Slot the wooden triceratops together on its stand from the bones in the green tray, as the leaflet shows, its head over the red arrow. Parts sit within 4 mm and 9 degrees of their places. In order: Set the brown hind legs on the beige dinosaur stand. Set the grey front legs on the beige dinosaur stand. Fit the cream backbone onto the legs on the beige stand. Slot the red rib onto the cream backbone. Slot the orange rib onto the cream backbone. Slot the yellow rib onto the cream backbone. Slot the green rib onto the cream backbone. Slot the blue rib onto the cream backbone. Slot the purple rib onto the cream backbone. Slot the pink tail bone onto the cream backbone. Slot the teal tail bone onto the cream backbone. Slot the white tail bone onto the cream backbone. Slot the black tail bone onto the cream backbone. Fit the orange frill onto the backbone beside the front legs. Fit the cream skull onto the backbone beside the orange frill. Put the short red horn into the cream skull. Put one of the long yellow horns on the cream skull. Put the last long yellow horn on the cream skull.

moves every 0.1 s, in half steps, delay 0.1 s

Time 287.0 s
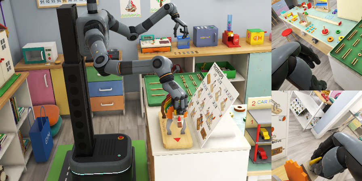C524 R538657543503600498550497413001t516536624i524558626m506549622r486543557e452626618 L573640807478595477408488537042t517483624i526424625m506424624r487460566e485636831

Rt502509498i499491497
Rt501503499i500497499
Rt500499500i500501500m500501500
Rt500499500i500501500m500502500
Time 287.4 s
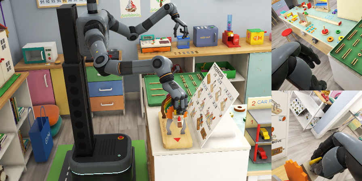C524 R538657543503600498550497413002t516535624i524558626m506549622r486543557e452626618 L573640807478595477408488537042t517483624i526424625m506424624r487460566e485636831

Rt500498500i500502500m500503500
Rt500498500i500502500m500503500
Rt501494500i501507500m500508501r500499501
Ri500505499m500510502r500499505
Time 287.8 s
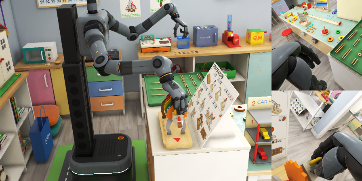C524 R538657543503600498550497413007t516533624i525560626m506552622r486543557e452626618 L573640807478595477408488537042t517483624i526424625m506424624r487460566e485636831

Rt501498500i500503499m500509502
Ri500500499m500506501r500499505
Rt500501500m500503501r500499505
R500500500r500499505
